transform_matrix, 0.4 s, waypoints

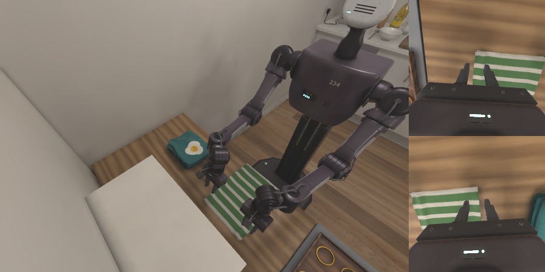R 652 -116 893, 24 -1 -97, -2 -100 0, 35. L 655 111 894, 24 0 -97, -1 -100 0, 34. Base. Camera 931 190 1725, -42 -51 -75, -75 66 -3
right matrix: 0.971 -0.017 0.240 0.652 -0.016 -1.000 -0.005 -0.116 0.240 0.001 -0.971 0.893; gripper: 0.035
left matrix: 0.971 -0.012 0.240 0.655 -0.012 -1.000 0.000 0.111 0.240 -0.003 -0.971 0.894; gripper: 0.034
base: 0.000 0.000 0.000

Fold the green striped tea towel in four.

right matrix: 0.980 0.004 0.199 0.679 -0.009 -0.998 0.067 -0.116 0.199 -0.067 -0.978 0.830
left matrix: 0.980 -0.030 0.197 0.684 -0.011 -0.996 -0.093 0.109 0.199 0.089 -0.976 0.828; gripper: 0.037
